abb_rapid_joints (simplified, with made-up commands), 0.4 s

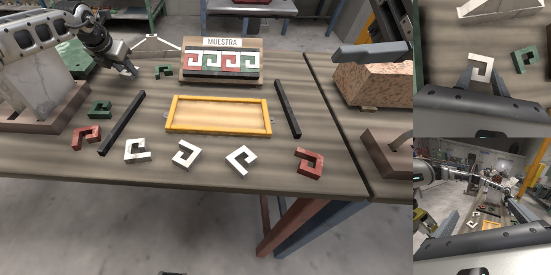R joints 44 33 -5 99 -56 88 -65, 416 -138 282, -11 99 -7, 91 13 40, 110. L joints 85 36 -92 49 -89 56 -2, 680 305 27, 46 -13 -88, -27 -96 0, 42. Torso joints 358. Base. Camera 117 6 377, 64 5 -76, 7 -100 0
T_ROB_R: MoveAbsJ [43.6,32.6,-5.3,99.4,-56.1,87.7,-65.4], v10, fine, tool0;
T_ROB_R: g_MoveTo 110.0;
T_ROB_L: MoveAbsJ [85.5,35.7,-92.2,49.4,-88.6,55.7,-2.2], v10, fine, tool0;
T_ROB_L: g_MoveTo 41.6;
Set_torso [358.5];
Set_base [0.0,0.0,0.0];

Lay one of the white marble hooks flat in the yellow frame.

T_ROB_R: MoveAbsJ [43.6,32.7,-5.3,99.4,-56.1,87.6,-65.4], v10, fine, tool0;
T_ROB_L: MoveAbsJ [86.2,35.9,-92.2,49.9,-88.7,56.4,-1.6], v20, fine, tool0;
T_ROB_L: g_MoveTo 31.6;
